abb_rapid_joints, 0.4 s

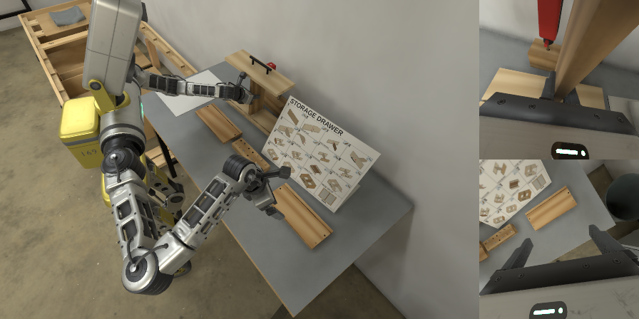R joints 98 85 -79 118 84 -83 32, 433 -378 314, 47 0 -88, 1 -100 0, 110. L joints 36 32 -42 95 -5 -75 65, 605 270 132, 77 35 -53, 41 -91 0, 15. Torso joints 448. Base. Camera 239 -709 1001, 17 57 -80, 96 -28 0
T_ROB_R: MoveAbsJ [98.2,85.0,-78.9,117.6,84.4,-83.0,32.3], vmax, fine, tool0;
T_ROB_R: g_MoveTo 110.0;
T_ROB_L: MoveAbsJ [35.7,31.6,-42.4,95.2,-5.4,-74.9,64.8], vmax, fine, tool0;
T_ROB_L: g_MoveTo 14.8;
Set_torso [448.1];
Set_base [0.0,0.0,0.0];

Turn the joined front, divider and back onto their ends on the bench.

T_ROB_R: MoveAbsJ [98.2,85.2,-78.9,117.8,84.4,-82.8,32.3], vmax, fine, tool0;
T_ROB_L: MoveAbsJ [37.1,38.5,-38.7,112.1,6.8,-81.1,53.9], vmax, fine, tool0;
T_ROB_L: g_MoveTo 0.0;
Set_base [-0.1,0.0,0.0];
